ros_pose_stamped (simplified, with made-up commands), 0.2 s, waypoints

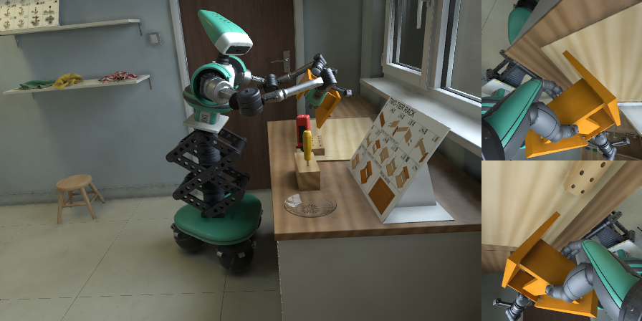R 572 -133 948, 4 100 -3, -50 -1 -87, 63, tips 22 10 125, 24 88 125, 5 87 125, -10 43 56, -22 42 51. L 570 139 949, 6 -100 -3, 50 1 87, 63, tips 22 -9 124, 25 -88 125, 5 -86 125, -11 -43 56, -22 -42 51. Base. Camera 519 -1814 1291, -19 92 -36, 98 17 -9
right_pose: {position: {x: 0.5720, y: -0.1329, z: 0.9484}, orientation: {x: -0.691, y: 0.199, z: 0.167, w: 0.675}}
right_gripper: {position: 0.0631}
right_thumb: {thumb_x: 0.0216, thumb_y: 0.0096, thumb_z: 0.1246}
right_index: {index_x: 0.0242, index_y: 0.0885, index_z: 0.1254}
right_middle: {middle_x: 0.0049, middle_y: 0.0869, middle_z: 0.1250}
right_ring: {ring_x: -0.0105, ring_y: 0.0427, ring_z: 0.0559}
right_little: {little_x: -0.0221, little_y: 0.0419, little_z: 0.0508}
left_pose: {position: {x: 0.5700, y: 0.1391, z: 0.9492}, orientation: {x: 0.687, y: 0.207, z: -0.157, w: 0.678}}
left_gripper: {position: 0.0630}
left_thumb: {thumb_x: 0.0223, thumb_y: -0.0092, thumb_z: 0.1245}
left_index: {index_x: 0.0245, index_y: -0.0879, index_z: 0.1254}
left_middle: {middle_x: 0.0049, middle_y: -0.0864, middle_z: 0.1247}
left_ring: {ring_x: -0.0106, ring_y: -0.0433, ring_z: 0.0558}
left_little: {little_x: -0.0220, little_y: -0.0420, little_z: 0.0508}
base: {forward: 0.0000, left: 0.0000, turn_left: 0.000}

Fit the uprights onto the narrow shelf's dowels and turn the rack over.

right_pose: {position: {x: 0.5504, y: -0.1341, z: 0.9483}, orientation: {x: -0.673, y: 0.324, z: 0.227, w: 0.625}}
right_gripper: {position: 0.0488}
right_thumb: {thumb_x: 0.0186, thumb_y: 0.0516, thumb_z: 0.1136}
right_index: {index_x: 0.0223, index_y: 0.0644, index_z: 0.1224}
right_middle: {middle_x: 0.0055, middle_y: 0.0631, middle_z: 0.1202}
right_ring: {ring_x: -0.0107, ring_y: 0.0430, ring_z: 0.0557}
right_little: {little_x: -0.0213, little_y: 0.0409, little_z: 0.0519}
left_pose: {position: {x: 0.5494, y: 0.1388, z: 0.9504}, orientation: {x: 0.667, y: 0.329, z: -0.219, w: 0.632}}
left_gripper: {position: 0.0484}
left_thumb: {thumb_x: 0.0209, thumb_y: -0.0521, thumb_z: 0.1134}
left_index: {index_x: 0.0228, index_y: -0.0619, index_z: 0.1223}
left_middle: {middle_x: 0.0050, middle_y: -0.0651, middle_z: 0.1201}
left_ring: {ring_x: -0.0108, ring_y: -0.0436, ring_z: 0.0555}
left_little: {little_x: -0.0214, little_y: -0.0412, little_z: 0.0510}
base: {forward: 0.0003, left: 0.0000, turn_left: 0.000}
